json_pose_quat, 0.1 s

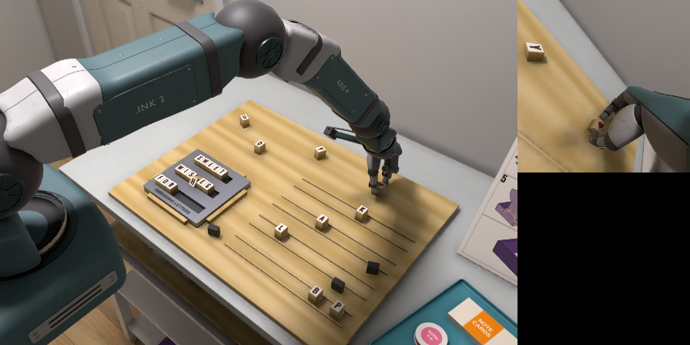R 734 -128 844, -14 -13 -98, 99 1 -14, 18, tips 15 24 125, 15 70 125, 7 43 74. Base. Camera -41 -484 1627, 54 50 -68, 67 -74 -1
{"arm": {"position": [0.734, -0.128, 0.844], "rotation": [0.005, -0.696, -0.711, 0.096], "gripper": 0.018, "thumb": [0.015, 0.024, 0.125], "index": [0.015, 0.070, 0.125], "middle": [0.007, 0.043, 0.074]}, "base": [0.000, 0.000, 0.000]}

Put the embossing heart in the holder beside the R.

{"arm": {"position": [0.734, -0.128, 0.842], "rotation": [0.004, -0.697, -0.711, 0.096], "gripper": 0.017, "index": [0.015, 0.069, 0.125]}}
